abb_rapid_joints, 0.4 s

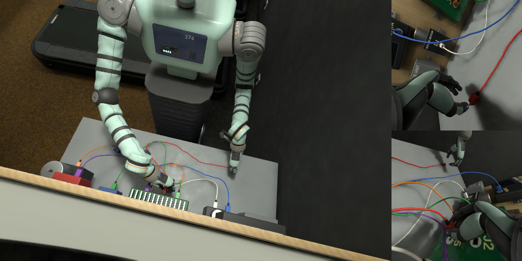R joints 51 10 -44 66 75 -65 -35, 523 62 120, 33 0 -95, -1 100 0, 10, tips 15 27 105, 21 50 106, 6 50 105. L joints -14 13 0 121 20 -82 21, 340 343 56, 0 31 -95, -100 0 0, 25, tips 13 -20 104, 20 -58 105, 5 -58 105. Torso joints 406. Base. Camera 625 134 960, -42 -1 -91, -21 97 9
T_ROB_R: MoveAbsJ [50.7,10.3,-44.4,65.8,75.1,-65.2,-35.4], vmax, fine, tool0;
T_ROB_R: g_MoveTo 10.3;
T_ROB_R: Set_thumb [15.3,27.0,105.0];
T_ROB_R: Set_index [21.2,50.1,105.7];
T_ROB_R: Set_middle [5.8,49.8,105.3];
T_ROB_L: MoveAbsJ [-14.4,13.0,0.0,120.9,19.9,-81.7,20.7], vmax, fine, tool0;
T_ROB_L: g_MoveTo 25.5;
T_ROB_L: Set_thumb [13.0,-20.1,104.0];
T_ROB_L: Set_index [19.8,-58.4,105.0];
T_ROB_L: Set_middle [5.1,-58.0,104.8];
Set_torso [405.8];
Set_base [0.0,0.0,0.0];

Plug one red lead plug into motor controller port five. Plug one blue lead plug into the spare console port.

T_ROB_R: MoveAbsJ [49.5,9.6,-44.7,63.4,74.3,-62.6,-38.4], vmax, fine, tool0;
T_ROB_R: g_MoveTo 0.2;
T_ROB_R: Set_thumb [14.3,43.0,99.0];
T_ROB_R: Set_index [19.1,41.1,102.8];
T_ROB_R: Set_middle [4.7,42.7,101.8];
T_ROB_L: MoveAbsJ [-14.3,12.9,-0.1,120.7,19.8,-81.6,20.7], vmax, fine, tool0;
T_ROB_L: g_MoveTo 25.3;
T_ROB_L: Set_thumb [12.9,-20.2,104.0];
T_ROB_L: Set_middle [4.5,-58.5,104.8];
